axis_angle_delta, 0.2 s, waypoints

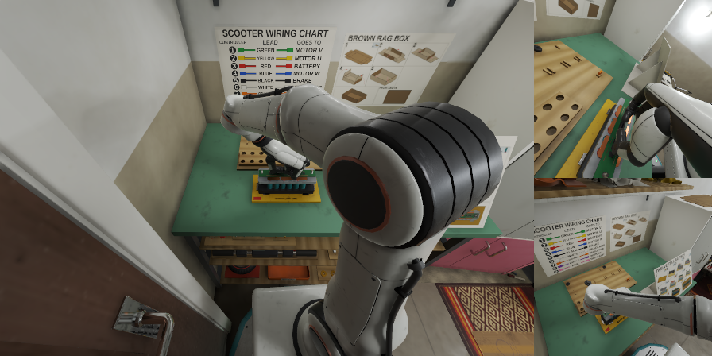R 516 55 97, 6 -2 -100, -3 -100 2, 7, tips 25 47 155, 25 86 157, 9 64 89, -14 61 79, -31 59 72. Base. Camera 19 153 635, 66 -4 -75, -5 -100 0

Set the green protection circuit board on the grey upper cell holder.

position: -0.1 0.0 -0.2; rotation: -0.04 1.00 -0.01 0.5; gripper: 0.0; thumb: 0.0 0.4 -0.2; index: 0.1 -0.4 -0.2; middle: 0.0 0.0 0.0; ring: 0.0 0.0 -0.1; little: 0.1 0.0 0.0
base: 0.0 0.0 0.0
